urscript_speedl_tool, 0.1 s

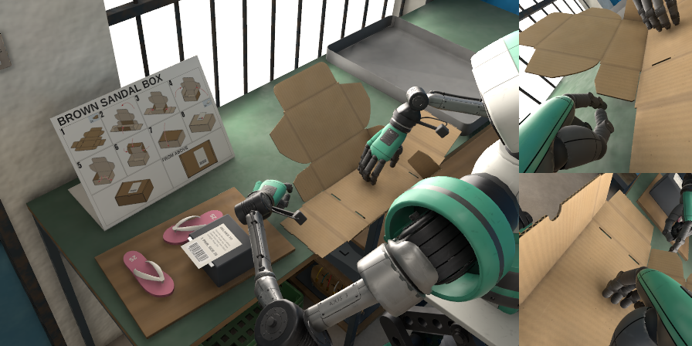R 341 1025 1091, 3 99 14, -75 11 -65, 70, tips 15 4 125, 21 89 125, 4 90 125, -12 90 122, -27 92 108. L 53 1040 964, 8 96 27, -30 28 -91, 0, tips 32 -78 95, 29 -110 121, 5 -40 64, -10 -38 59, -22 -37 54. Base. Camera 1867, 0 69 73, 100 -1 0

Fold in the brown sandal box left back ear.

speedl(in_tool([0.000, 0.000, 0.000, 0.00, 0.00, 0.00]), a=5) # right
rq_move(57) # right
set_thumb([0.000, 0.000, 0.000]) # right
set_index([0.000, 0.000, 0.000]) # right
set_middle([0.000, 0.000, 0.000]) # right
set_ring([0.000, 0.000, 0.000]) # right
set_little([0.000, 0.000, 0.000]) # right
speedl(in_tool([0.079, -0.015, -0.049, -0.12, -0.04, -0.11]), a=5) # left
rq_move(255) # left
set_thumb([0.000, 0.000, 0.000]) # left
set_index([0.000, 0.000, 0.000]) # left
set_middle([0.000, 0.000, 0.000]) # left
set_ring([0.000, 0.000, 0.000]) # left
set_little([0.000, 0.000, 0.000]) # left
set_base([0.000, 0.000, 0.00])
